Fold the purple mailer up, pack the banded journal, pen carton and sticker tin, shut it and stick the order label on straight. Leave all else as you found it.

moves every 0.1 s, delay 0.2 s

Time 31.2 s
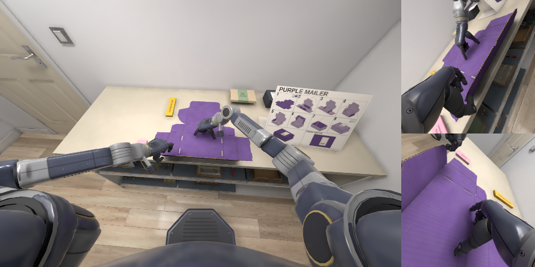C553 R507662362499600501403499524072t515487623i515605624m506544575r490540566l479539560e578607297 L458652325505600507438509422018t517476606i517430608m506456575r490460566l478460559e377569268 E500554

Rt497517504 L502516518500501501500
L503508522500504501500
Ri505487504 L504501523500508500500
Rt498517504 L507496523500513500500
L510493522500516500500
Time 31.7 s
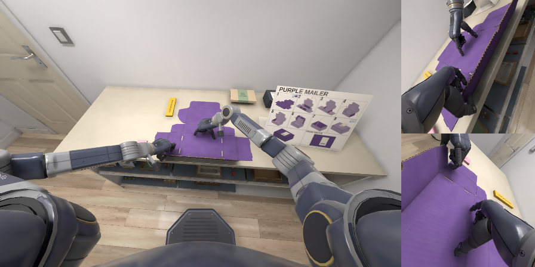C553 R507662362499600501403499524072t515487623i515604624m506544575r490540566l479539560e578607296 L459661333505600507434509425018t517476606i517430608m506456575r490460566l478460559e381573276 E500554

L513492520500517500500t499500500
Rt498517504 L516492518500518500500e550458543
L517493513500518500500e535478526
L517495508500518500500e523493516
L518497504499518500500e519499513
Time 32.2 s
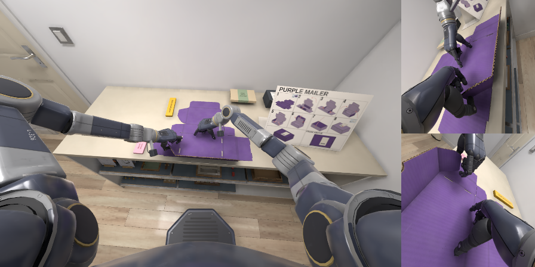C554 R507662362499600501403499524072t515488623i515605624m506544575r490540566l479539560e578607296 L465657344507600505414509450019t517477607i517430608m506456575r490460566l478460559e401547302 E500554

L520498503499517500500e519500512
L522499501500516500500e520501512
Rt498516503 L523499498500514500500e517502510
L524501495500510500500e513505508
Rt497515503 L524502493500506500500e509507506
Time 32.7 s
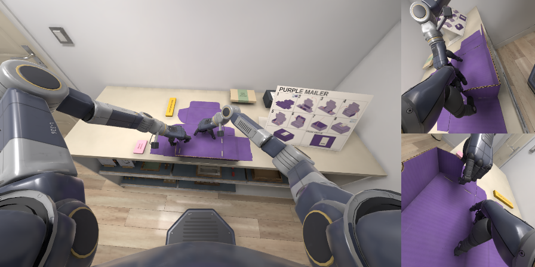C554 R507662362499600501403499524071t515488623i515605624m506544575r490540566l479539560e578607296 L476656345508600502402508480019t517477607i517430608m506456575r490460566l478460559e412546309 E500554

L522504489500504500500t500499499e505508504
L521505486500503500500e503510503
L518507483
Rt498516504 L515508482
L511509482
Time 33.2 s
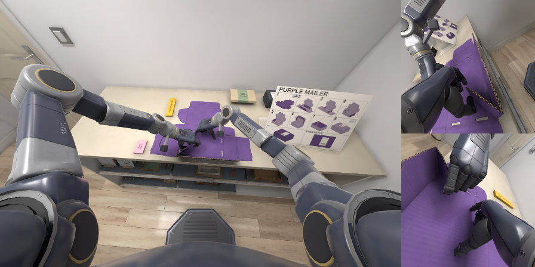C554 R507662362499600501403499524072t515487623i515604624m506544575r490540566l479539560e578607296 L488657339508600501401508490018t516476606i517430608m506456575r490460566l478460559e417549312 E500554

L508510483
L504507490
hold
Ri504487503 Lt501500501
hold
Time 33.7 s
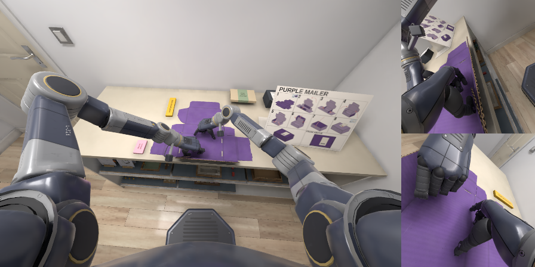C554 R507662362499600501403499523071t515488623i515604624m506544575r490540566l479539560e578607296 L492661331508600501401508490017t516476605i517430608m506456575r490460566l478460559e417553313 E500554

Lt502501501
Lt502501501
hold
hold
hold
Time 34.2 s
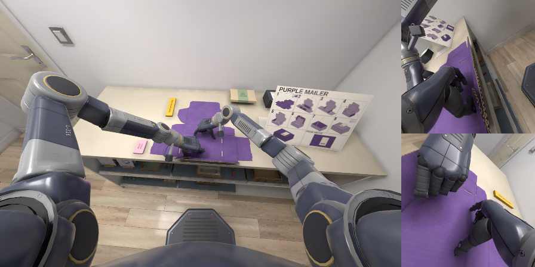C554 R507662362499600501403499523072t515488623i515605624m506544575r490540566l479539560e578607296 L492661331508600501401508490018t517476606i517430608m506456575r490460566l478460559e417553313 E500554

Rt498515503 Lt501501501
hold
hold
Rt498515503 L499500501t502502502
L494493510
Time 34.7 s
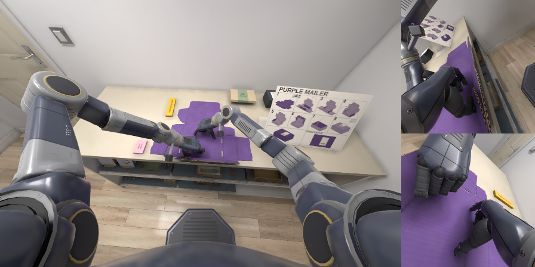C554 R507662362499600501403499523072t515487623i515604624m506544575r490540566l479539560e578607296 L492661331508600501401508490018t517476606i517430608m506456575r490460566l478460559e417553313 E500554

L487486521
R502518494t498516504 L482486525500499500500
R502514494 L479490521500498500500t499499499
R502504494 L479494516500497500500e484501492
R503492494t500512503i502484504 L481495510500497500500e482504491
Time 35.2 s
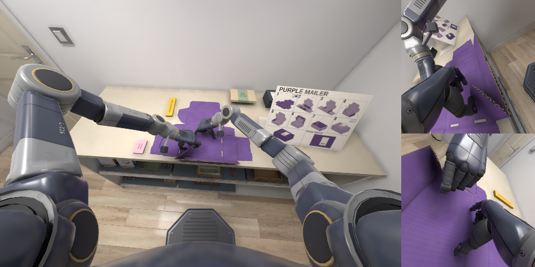C554 R506662362499600501403499523072t515487623i515605624m506544575r490540566l479539560e577607296 L486656339508600501401508489019t518478608i517430608m506456575r490460566l478460559e416549312 E500554

R504479495t501511501i498483498 L482494505500497500500e484501491
R509468495t502506499i497491493 L484491502500498500500e486498491
R520465492t501504497i498495489 L486484501
R530468489500501500500t500505493i500492484 L487477501500499500500t499504500i499496500
R532474487500505500500t500509487i501491488e525497485 L489477502t498511505i498488507
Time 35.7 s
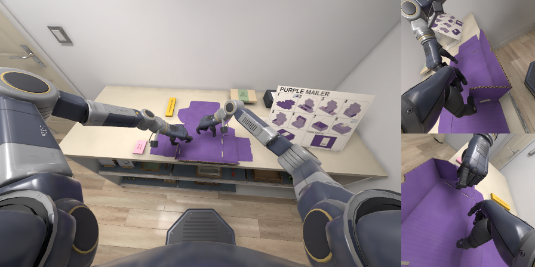C554 R510652358500600500402500522046t515503625i516584622m506544575r490540566l479539560e582605295 L476652343508600501402509484019t517477607i517430608m506456575r490460566l478460559e407548305 E500554

R530481484500509501500t501511484i501490492e525501479 L492481503500499500500t498515512i498481517
R528488482500513501500t501511487i500496498 L495485505t498521516i499482516e497494496
R525493480500516501500t501511493i500495499 L498489507500499500500t500516512e498499498
R522495478500517502500t500505499i501493498m500500499r500500499l500500499 L504493510500499501500t502510506i500494502e505501504
R520496476500517502500t500501500i500498500m500500499r500499500l500501500 L512496514500498501500t501503501e511503509
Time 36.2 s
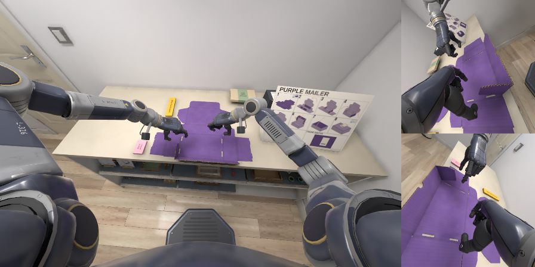C554 R526641351499600501407498537026t516517608i516573608m506544575r490540566l479539560e595606284 L471641345508600502402509482048t515496621i515408624m506456575r490460566l478460559e404540301 E500554

R519498475501517501500t500501500m500499500r500499500l500500501 L521501517500498502500i500498500e518507515
R518500474501516501500t501502499m500500501r500500501l500500501 L528505520500498503500t498501500e527509520
R516501473501515502500t500501499i500498500r500501500 L536507524500498503500t499501500e532514522
R515502472501514502500t500507498i501491497m500500498r500501498l500500498 L540509526499498503500e534520521
R514503470501514501500t500501500i500501500m500500499r500500499l500500499 L538512525499498503500e537523520
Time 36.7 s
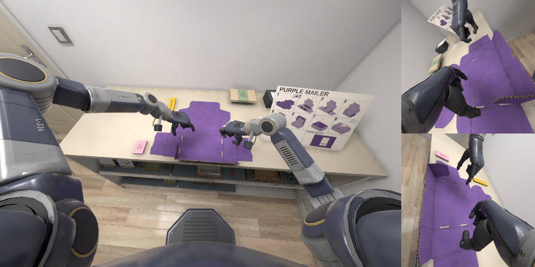C554 R536640338496600504424494565019t517523607i517570608m506543574r490540566l479539560e599616262 L482642355505600501402505479057t515502624i515405625m506456575r490460566l478460559e411542307 E500554

R512505469500514500500i499503500m501500500 L533516521500498503500e534525516
R509511468500514500500m500500501r500500501e491504452 L521525513e522531510
R506517466500513500500e510488452 L508534505e509537505
R503514473500509500500e515484466 L501528500e503529501
R500507486l501500501e507491487 L500512499e501513500
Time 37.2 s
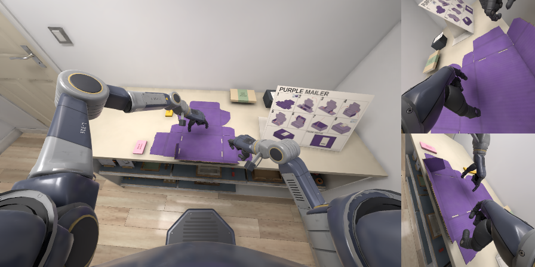C554 R542643322495600508444491583018t517524606i517570607m506543574r490540566l478539559e591624235 L498652366500600500403500476057t515503624i515405625m506456575r490460566l478460559e428555316 E500554

Le502503501
hold
L499500499500500501500
hold
hold
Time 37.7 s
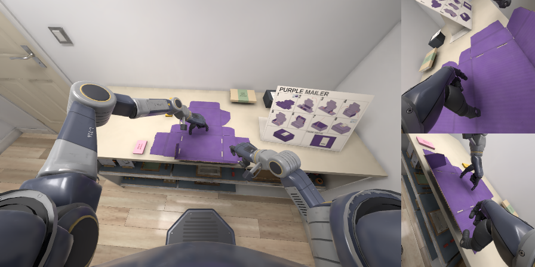C554 R543646316495600508449491586018t517524606i517570607m506543574r490540566l479539560e595619225 L498657366500600500403500476057t515503624i515405625m506456575r490460566l478460559e429562316 E500554

R499500498
hold
hold
R499502499
R499513497e510492500 L500505498
R498526495500501500500e520484499 L500511498
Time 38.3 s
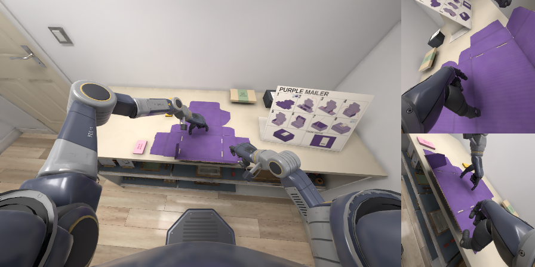C554 R543646316495600508449491585018t517524606i517570607m506543574r490540566l479539560e595619225 L498657366499600500403499476057t515503624i515405625m506456575r490460566l478460559e430561316 E500554

R499532495e521482502 L499513497
R499530497e518485506 L499512497
R499521506e514491517 L499512498500501500500
R500511517e510496526 L499516498i500499500
R500504524500497500500i500499501e509497531 L498520498
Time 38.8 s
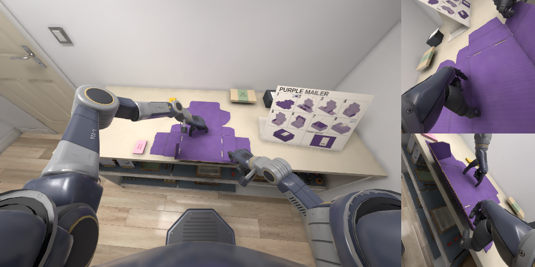C554 R542659315496600507450491586018t517524606i517571607m506543574r490540566l479539560e604612226 L498661366500600500403500476057t515503624i515405625m506456575r490460566l478460559e430565317 E500554

R499499526500493500500e508495532 L498522498t499498500
R497494525500489500500e509492533 L497522497t499497501i500497500
R495490523500485500500e511486536 Lt499496501i500496500
R491489521500482500500e512482539 Lt499495501
R487489519500482500500 Lt499495501i500495500
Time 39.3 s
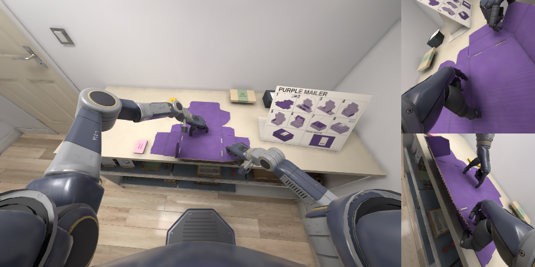C553 R542661328495600507441491580018t517523607i517570608m506543574r490540566l479539560e610609244 L499662368501600501403501476058t516505624i515407626m506456575r490460566l478460559e431567318 E500554

R485491515500482500500 Lt499494501i500494499
R484493511500482500500 Lt498494501
R482495509500482501500 Li500495499
R481496508499482501500t500501499 Lt499490501i500503500m500500498r500500499l500500499
R479498505499483500500 Lt499485501i500509501m500500497r500500497l501500497
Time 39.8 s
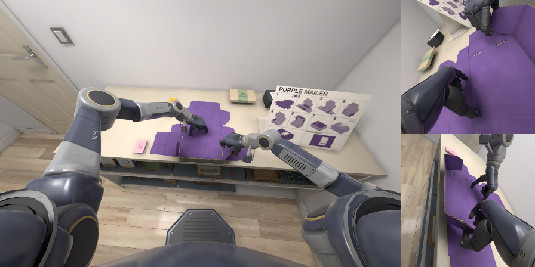C553 R535655335493600505417492556018t517523607i517570608m506543574r490540566l479539560e613600264 L499661368501600500403501476058t516504624i515406626m506456575r490460566l478460559e431566318 E500554

R477499503500486500500e489497524 L498523497i500510501m500500497
R475501501500490500500e489498520 Lt499487502i500508501m500500497r500500497
R475503498500493500500e489501516 Lt499490502i500505501m500500497r500500497l500500498
R476506495500496500500e491504511 Lt499492501i500503500m500500497l500500498
R478508492500498500500t500501500e492504508 Lt499493501i500501500m500500497r500499497l500500498
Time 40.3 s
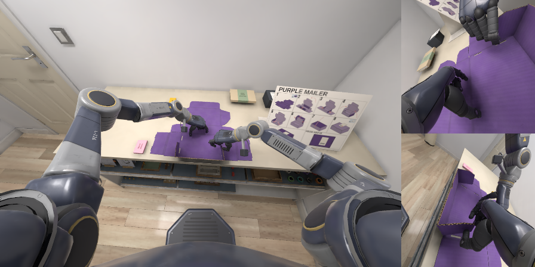C553 R523654337492600503405491530018t517524606i517570608m506543574r490540566l479539560e608598278 L499662368501600500403502476058t516505624i515407626m506456571r490460563l479460557e431567318 E500554

R480510488 Lt499490501i500504500m500500497l500499498
R483511487500499500500 Lt499491501i500503500
R486513486 Lt499492501i500501500m501500500
R490513488 Lt499493501i500500501m500500501r500500501l500500501
R495509493t501500500 Lt499494501m500500503r500500502l500501502
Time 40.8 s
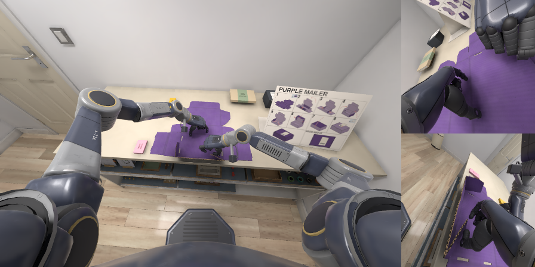C553 R511658331492600503404492525017t516524606i517570608m506543574r490540566l479539560e604601282 L499661368501600500403501476059t516506624i515407625m506456567r490459559l479459554e431567318 E500554

R498505498499500501500 Li500499501r500500503l500501503
Rt502499501 Lt499495501m500500503
Lr500500502l501500502
Rt502499502 Lt499496501m500500502
Lt499495501m500500502r500500502
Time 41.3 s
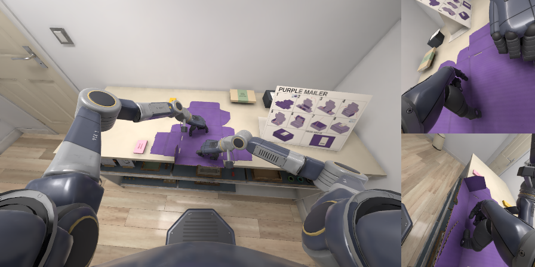C553 R509661327491600502404491525017t516525605i517570608m506543574r490540566l479539560e603603280 L499661368502600501403502476058t516505624i516407626m506456570r490459562l478460556e431567318 E500554

Rt502499502 Lt499494501i499500500m500500501r500500501
Rt502499501 Lt499492501i500502500m500500499r500500499
Rt502499501 Lm500500498r500500498l500500498
R500503501 Lm500500497r499500497
R501501502
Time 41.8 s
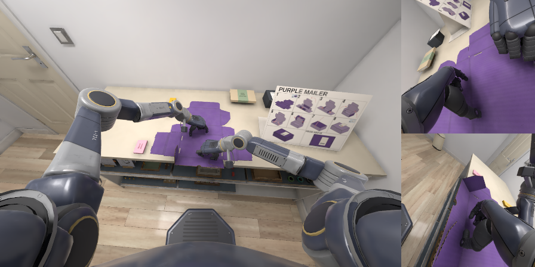C553 R509661327491600502404491525017t517524606i517570608m506543574r490540566l479539560e603603280 L499661368502600500403502476058t516505624i515407626m506456572r490459564l479460557e431567318 E500554

R507493509 L497520496t499495501i500499500m500501500r499500500l500500501
R514485516 L497516496t499500501i499494500m500500503r500500502
R518485518500501500500t501499501 L497505497t499503500i500492499m500500505l500501504
R519489515500502500500t500499500 L497493497t499496501i500501500r500501504
R522491511500502500500t499500499e510491495 L492479498t499491497i500510495
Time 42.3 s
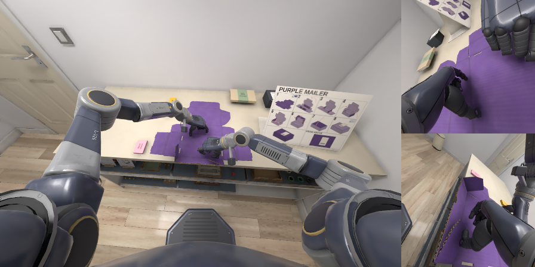C553 R512657330491600502404491525018t518523607i517570608m506543574r490540566l479539560e604601280 L499661367501600500403501477058t516504624i515406626m506457570r490459562l479460556e431566318 E500554

R524490506500503500500 L485467498t500488495i500512494m500500501r500500502
R524487502500504499500 L473468495501500498500t500490491i500511487
R523484501500503499500t499501500 L463474494501500497500t501489484i501511485
R521480501500502500500 L455480493501500496500t501489487i501511489
R520478502500502500500 L452486491501500495500t501489491i502510495
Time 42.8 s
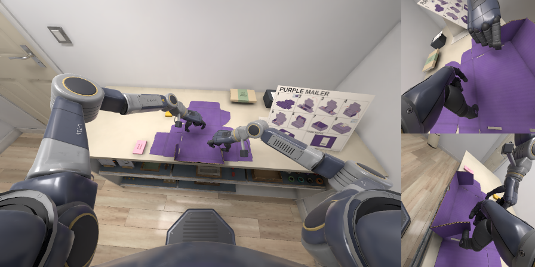C554 R524651334491600502405491530018t517523606i517570608m506543574r490540566l479539560e609596275 L492650365501600500403501477041t515492620i515415619m506457574r490460566l478461560e422555314 E500554

R524481506500502500500e510489492 L451491491500500496500t499497499i500501500
R530487511500503501500e508492492 L451495493500500497500t501488496i502510496m500500497r500500498l501499498
R536494514500503501500e506497490 L453500495500500497500t500497499i500502499m500499500r500500501l501500500
R538500515501503501500e503501491 L455504496i500502500m500500501r500500501
R540508515501502501500e501504492 L458507495500500498500t500502501m500500502
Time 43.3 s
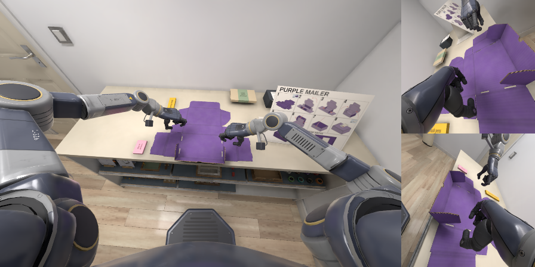C554 R538641337491600503407490534018t517524606i517570608m506543574r490540566l479539560e615591269 L466643361508600502403508477022t516479608i517428608m506457574r490460565l478461559e401553302 E500554

R542514515500502501500e499507494 L461510495t501497499i501505499m500500499r500500499l500500499
R540520513e496509497 L465515495500500499500t500499500i500499500m499500500r500500499l500499500
R536526511500501501500e494510500 L470521496i500499500m500500501r500500501l500500501
R528535506e492513500 L477531498t500502501m500500501r500500501l500500501
R519539501e491515500 L483538499
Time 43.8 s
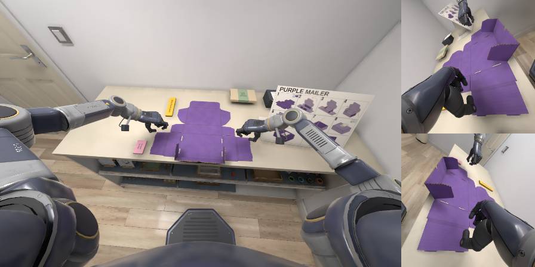C554 R560646346489599504408488538018t517524606i517570608m506543574r490540566l479539560e616594264 L444647360512599503403512477015t517475606i518433607m506456573r490460565l479461559e391560293 E500554

R509526499 L491526499t500501500
L497508499
R500500499 L500499499501500500500
hold
hold
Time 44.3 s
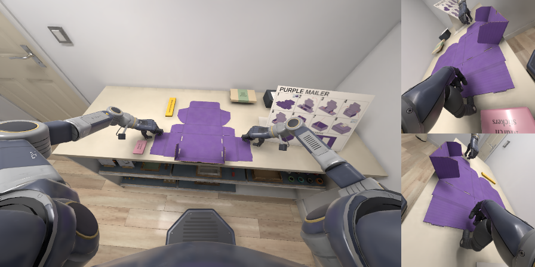C554 R569661347488599504409488538018t517524606i517570608m506543574r490540566l479539560e613600264 L436661359512599502403512477018t517476606i517430607m506456574r490460566l479461560e392571292 E500554

L500500499
hold
L500500498
R500499500 L500499497
L500499497
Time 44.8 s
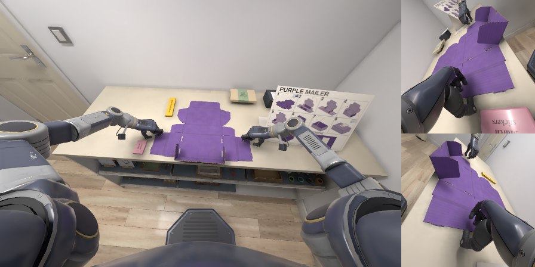C554 R569661347488599504409488538018t517524606i517570608m506543574r490540566l479539560e613600264 L436661359512599503403512477018t517476606i517430607m506456574r490460566l479461560e392571292 E500554

hold
hold
R499504499 L500505500
R499509499 L500509500
R499511499 L501511499
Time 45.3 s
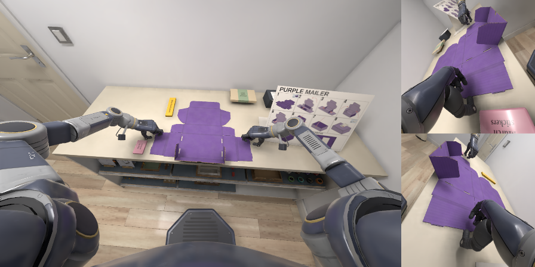C554 R569661348488599504408488538018t517524606i517570608m506543574r490540566l479539560e612600264 L436661359512599503403512477018t517476606i517430607m506456574r490460566l479461560e391570292 E500554

R499510499 L501510499
R496506499 L504506499
R494502499 L506501499
R493500499 L507500499
R493500500 L507500498
